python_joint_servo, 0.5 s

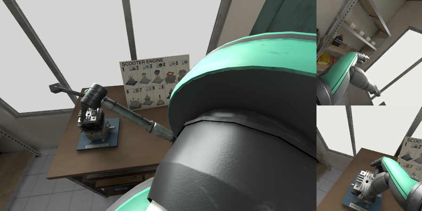R joints 9 14 -14 115 -7 -79 74, 522 -185 214, 38 34 -86, 69 -73 1, 71, tips 15 -12 123, 15 104 124, 6 44 74, -10 40 66, -21 39 60. L joints -1 24 51 130 78 -65 54, 402 387 519, 63 -77 -9, -78 -61 -14, 96, tips 15 12 123, 21 -106 124, 4 -106 125, -13 -107 122, -28 -104 102. Torso joints 446. Base. Head -54 48. Camera 47 -64 644, 39 -55 -74, -81 -58 0
right.servo_j([0.165, 0.244, -0.245, 2.007, -0.117, -1.377, 1.289])
right.gripper.move(0.071)
right.move_thumb(0.015, -0.012, 0.123)
right.move_index(0.015, 0.104, 0.124)
right.move_middle(0.006, 0.044, 0.074)
right.move_ring(-0.010, 0.040, 0.066)
right.move_little(-0.021, 0.039, 0.060)
left.servo_j([-0.016, 0.421, 0.889, 2.269, 1.361, -1.137, 0.949])
left.gripper.move(0.096)
left.move_thumb(0.015, 0.012, 0.123)
left.move_index(0.021, -0.106, 0.124)
left.move_middle(0.004, -0.106, 0.125)
left.move_ring(-0.013, -0.107, 0.122)
left.move_little(-0.028, -0.104, 0.102)
torso.move(0.446)
base.move(0.000, 0.000, 0.000)
head.move(-0.948, 0.830)

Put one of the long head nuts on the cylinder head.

right.servo_j([0.004, 0.380, -0.039, 2.219, 0.128, -1.391, 1.146])
right.gripper.move(0.045)
right.move_thumb(0.015, 0.008, 0.124)
right.move_index(0.015, 0.090, 0.126)
